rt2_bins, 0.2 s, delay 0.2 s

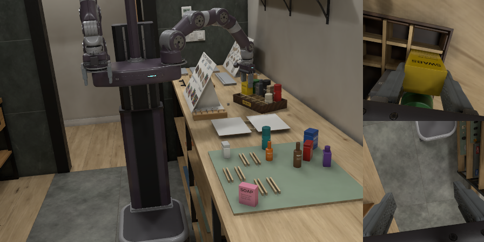R 305 -165 317, 0 0 -100, 0 100 0, 94. L -176 632 104, -1 0 -100, -94 -33 1, 55. Base. Camera 1975 24 705, -94 9 -34, 12 99 -7

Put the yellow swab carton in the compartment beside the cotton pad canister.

0 128 128 128 128 128 128 0 128 128 122 128 128 128 121 128 128 128
